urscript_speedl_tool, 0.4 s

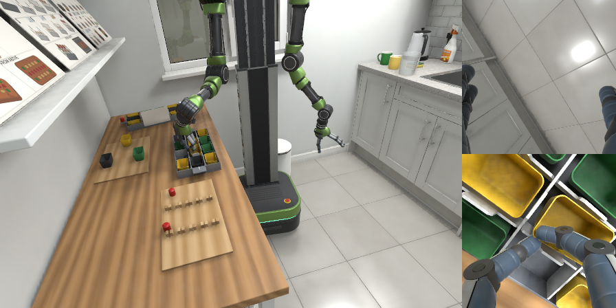R -275 618 1091, 4 99 10, 84 2 -55, 11, tips 0 -7 144, 12 6 144, -12 37 147. L 527 852 1348, 44 87 -24, -75 50 42, 126, tips 0 75 145, 12 -74 147, -12 -74 147. Base. Camera 1539, -5 53 85, 100 10 0

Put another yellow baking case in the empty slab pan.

speedl(in_tool([0.000, 0.000, 0.002, 0.00, 0.00, 0.00]), a=5) # right
rq_move(237) # right
set_thumb([0.000, -0.006, 0.001]) # right
set_index([0.000, 0.006, 0.001]) # right
set_middle([0.000, 0.000, 0.000]) # right
speedl(in_tool([0.000, 0.000, 0.000, 0.00, 0.00, 0.00]), a=5) # left
rq_move(0) # left
set_thumb([0.000, 0.000, 0.000]) # left
set_index([0.000, 0.000, 0.000]) # left
set_middle([0.000, 0.000, 0.000]) # left
set_base([0.000, 0.000, 0.000])
